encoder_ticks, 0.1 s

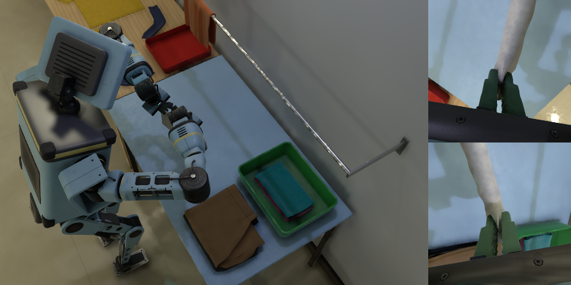R joints 115 39 -98 117 75 -76 -24, 481 -126 250, 33 9 -94, 91 25 34, 8. L joints 114 22 -96 118 74 -91 20, 430 62 246, 32 8 -94, -91 -24 -33, 8. Torso joints 468. Base. Camera 47 -1034 1730, 27 47 -84, 86 -51 -1
3358,2488,935,3377,2900,1187,1771,8,3342,2304,956,3386,2894,1016,2279,8,468,0,0,2048

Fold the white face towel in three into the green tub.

3357,2488,934,3377,2899,1188,1770,6,3341,2303,956,3385,2894,1016,2279,6,468,0,0,2048
